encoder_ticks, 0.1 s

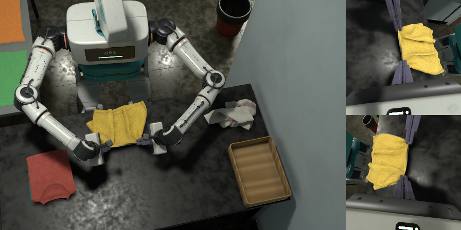R joints 99 20 -108 70 -48 82 -50, 469 -51 47, -36 31 -88, 93 9 -35, 3. L joints 84 38 -85 84 117 -83 -36, 456 95 46, -28 -46 -84, -93 -7 35, 2. Torso joints 199. Base. Camera 1182 7 1882, -41 12 -90, 13 99 7
3177,2281,822,2839,1501,2985,1482,3,3006,2481,1085,3008,3379,1103,1635,2,199,0,0,2048

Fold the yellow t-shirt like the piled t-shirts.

3158,2267,824,2799,1496,2985,1456,0,2996,2464,1084,2969,3371,1101,1611,0,199,0,0,2048
